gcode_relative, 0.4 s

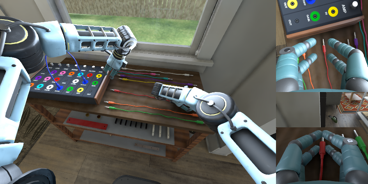R 544 -229 27, 0 -94 -34, -100 0 0, 0, tips 19 -6 130, 19 7 131, -19 14 132, -19 -12 131. L 574 238 156, 10 46 -88, 98 -21 0, 22, tips 19 19 131, 19 -19 131, -19 -19 131, -19 19 131. Base. Camera 131 15 537, 66 12 -75, 18 -98 0

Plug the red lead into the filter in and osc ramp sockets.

T1 G91 G1 X0.3 Y-0.1 Z2.8
T1 M100 (thumb) 0.0 -1.5 -1.1
T1 M100 (index) 0.0 2.1 -0.7
T1 M100 (middle) 0.0 -0.9 -0.5
T1 M100 (ring) 0.0 0.1 -1.0
T2 G91 G1 X0.0 Y0.0 Z0.0 A0.0 B0.0 C0.0 S21.4
